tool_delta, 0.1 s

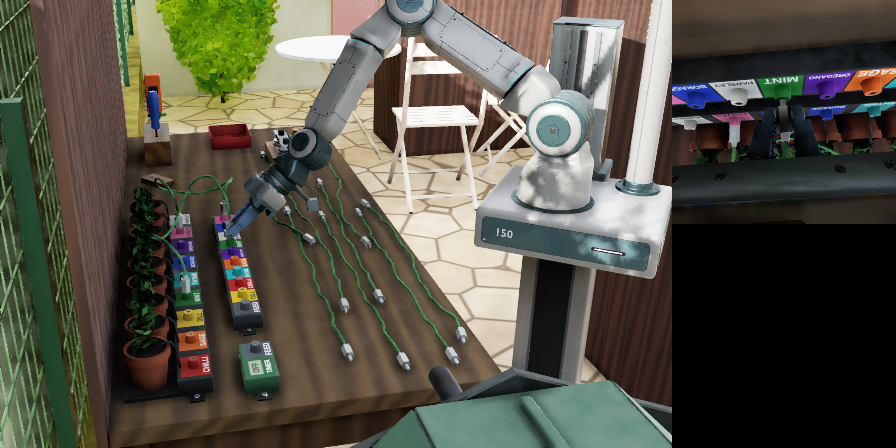R -211 634 1464, -70 69 -16, 22 0 -98, 15. Base. Camera 699, 0 39 92, 100 0 0

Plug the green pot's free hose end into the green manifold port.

R507500506500501500485 B500500500
